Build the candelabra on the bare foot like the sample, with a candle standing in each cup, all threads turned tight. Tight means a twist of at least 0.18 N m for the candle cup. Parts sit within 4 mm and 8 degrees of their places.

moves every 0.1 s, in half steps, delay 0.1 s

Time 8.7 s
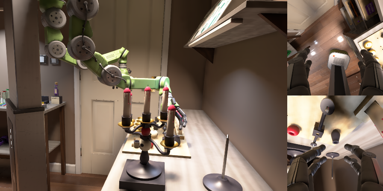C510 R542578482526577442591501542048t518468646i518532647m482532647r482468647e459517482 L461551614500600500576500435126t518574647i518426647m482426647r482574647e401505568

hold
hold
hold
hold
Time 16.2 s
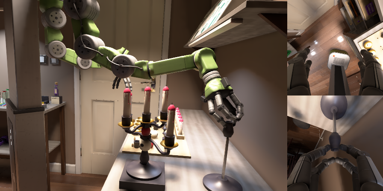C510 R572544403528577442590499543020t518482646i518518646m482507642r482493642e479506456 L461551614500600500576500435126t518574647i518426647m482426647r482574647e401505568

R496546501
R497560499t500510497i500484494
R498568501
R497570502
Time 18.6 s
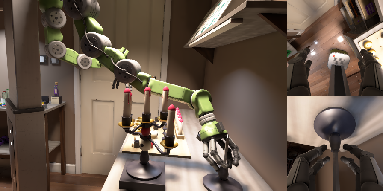C510 R571583403528577442590499543040t518472647i518528647m482522646r482478646e482510456 L461551614500600500576500435126t518574647i518426647m482426647r482574647e401505568

Rr500498501
R497494502m500501500
R490484517m500501500r500499500
R480474538503498501500t500499500i500501500m500502500r500498500
R468468563507492503500m500502500
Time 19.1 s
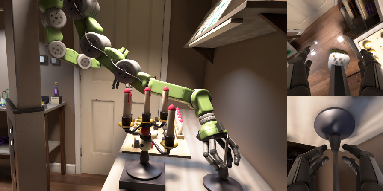C510 R571582405528577442590499543038t518473647i518527647m482526646r482473647e481511456 L461551614500600500576500435126t518574647i518426647m482426647r482574647e401505568

R459468583509488506500t500498500i500502500m500503500r500497500
R453468599512482507500t500498500i500503500m500503500e436526531
R454470608516478509500t500498500r500498500e440522529
R455472612518476512500t500497500i500503500m500503500r500497500
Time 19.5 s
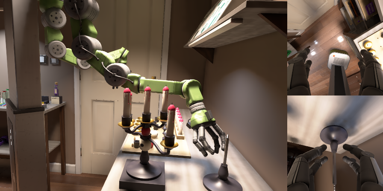C510 R564576421530581449586499550042t518471647i518529647m482529646r482471647e469516462 L461551614500600500576500435126t518574647i518426647m482426647r482574647e401505568

R458472613519474514500
R455480612517472515500t500496500i500504500m500504500r500496500
R451488613518470517500t500498500i500502500m500502500r500498500
R444498610518470519500t500497500i500504500m500503500r500497500
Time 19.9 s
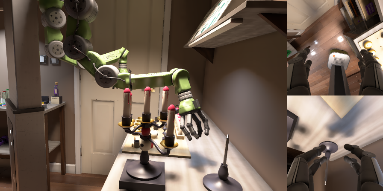C510 R555571444531588465576499565048t518468647i518532647m482532646r482468647e459517467 L461551614500600500576500435126t518574647i518426647m482426647r482574647e401505568

R440504608518470519500
R435514604516470520500t500497500i500503500m500503500r500497500
R431520602516470520500
R430524600515470522500t500498500i500502500m500503500r500497500
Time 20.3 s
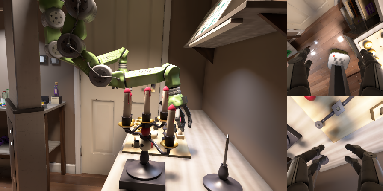C510 R543572466525595481560500580054t518465647i518535647m482534646r482465647e451517469 L461551614500600500576500435126t518574647i518426647m482426647r482574647e401505568

R429528599513470523500t500498500i500502500m500503500
R428530594513472523500i500502500r500498500
R429532589512474521500t500498500i500502500m500502500r500498500
R437528579509476520500
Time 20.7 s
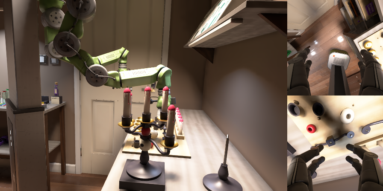C510 R529577487513599493543500590058t518463647i518537647m482537646r482463647e446517471 L461551614500600500576500435126t518574647i518426647m482426647r482574647e401505568

R447526565507480517500
R461520550506484513500i500501500
R470514535504488509500
R483506518
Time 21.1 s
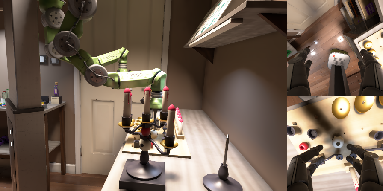C510 R518583501503600499529500596061t518462647i518538647m482538646r482462647e445517472 L461551614500600500576500435126t518574647i518426647m482426647r482574647e401505568

hold
hold
R497500499501500502500
hold
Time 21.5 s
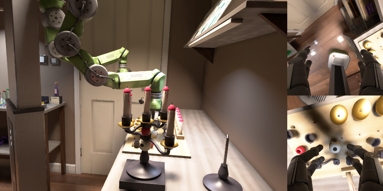C510 R516584503500600500527500596061t518461647i518538647m482538646r482462647e445517473 L461551614500600500576500435126t518574647i518426647m482426647r482574647e401505568

hold
R499498498
hold
R499498498
R501498497
hold
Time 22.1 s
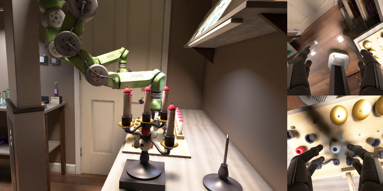C510 R516584503500600500527500596061t518461647i518538647m482538646r482462647e445517473 L461551614500600500576500435126t518574647i518426647m482426647r482574647e401505568

hold
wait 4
R497516499500496500500t500501500i500499500m500499500r500501500
R498532501502494499500t500505499i500493499m500493499r500507499
R498540501501494497500t500502500i500498500m500498500r500502500
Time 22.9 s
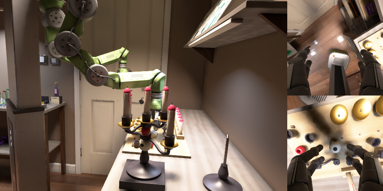C510 R516584503500600500526500596061t518461647i518538647m482538646r482462647e445517473 L461551614500600500576500435126t518574647i518426647m482426647r482574647e401505568

R499538498499494498500t500505500i500495500m500495500r500505500
R497534499t500505500i500496500m500496500r500505500
R497528499i500495500m500496500r500505500
R497516499502500499500t500505500i500495500m500496500r500505500
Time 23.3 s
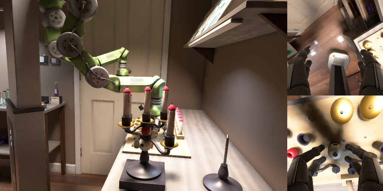C510 R516592503500600500522500598052t518466647i518534646m482534646r482466646e446519473 L461551614500600500576500435126t518574647i518426647m482426647r482574647e401505568

Rt500505500i500495500m500496500r500505500
Rt500505500i500496500m500496500r500505500
Rt500505500i500496500m500496500r500505500
Rt500505500i500496500m500496500r500505500
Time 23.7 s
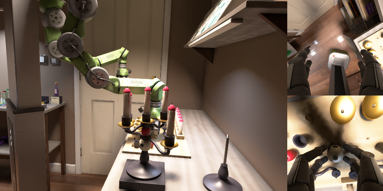C510 R516595503500600500522500598039t518473646i518528646m482529646r482473646e446520473 L461551614500600500576500435126t518574647i518426647m482426647r482574647e401505568

Rt500505500i500496500m500496500r500505500
Rt500505500i500496500m500496500r500505500
Rt500505500i500496500m500496500r500505500
Rt500505500i500496500m500496500r500504500
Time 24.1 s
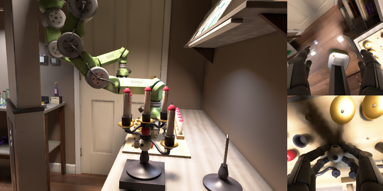C510 R516595503500600500522500598028t518479646i518523646m482524646r482479646e446520473 L461551614500600500576500435126t518574647i518426647m482426647r482574647e401505568

Rt500505500i500496500m500496500r500505500
Rt500501500i500499500m500499500r500501500
Rt500504498i500494498m500494498r500506498
Rt500505497i500491497m500492497r500508497
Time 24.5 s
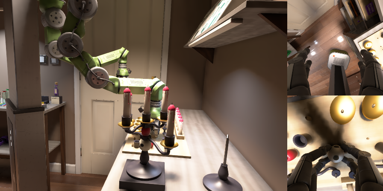C510 R516595503500600500522500598023t518482647i518522647m482523647r482481647e446520473 L461551614500600500576500435126t518574647i518426647m482426647r482574647e401505568

hold
Rm500493498
Ri500493498
hold
Rt500504499
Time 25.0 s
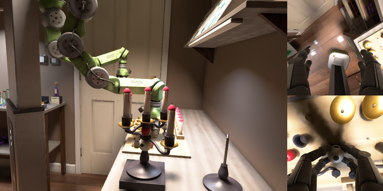C510 R516595503500600500522500598021t518483646i518520646m482521646r482482646e446520473 L461551614500600500576500435126t518574647i518426647m482426647r482574647e401505568

R499496498
R499478498
R502456492500502500500
R509444470500504500500
R520442443500506500500
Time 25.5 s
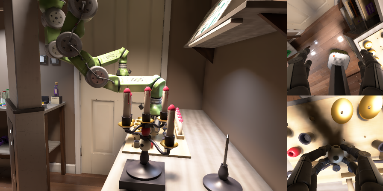C510 R517589502500600500523500597021t518483646i518520646m482521646r482482646e445519473 L461551614500600500576500435126t518574647i518426647m482426647r482574647e401505568

R529438418500510500500
R535432402500510500500
R537430393498510501500e524486486
R538428392498512501500e533486485
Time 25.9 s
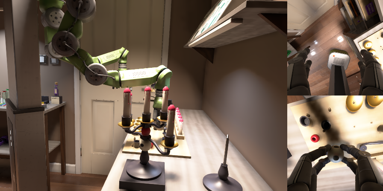C510 R522578488501600501528499596021t518483646i518520646m482521646r482482646e446516470 L461551614500600500576500435126t518574647i518426647m482426647r482574647e401505568

R538430392498512501500
R538432395498510501500
R533438406498510501500
R527446419499508498500
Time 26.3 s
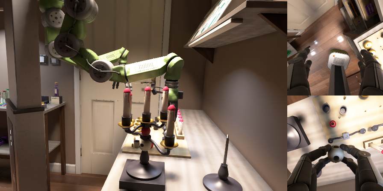C510 R531563463500600501536499593021t519483646i518520646m482521646r482483646e454512466 L461551614500600500576500435126t518574647i518426647m482426647r482574647e401505568

R520458436499506498500
R513470455497504499500
R506482477
hold
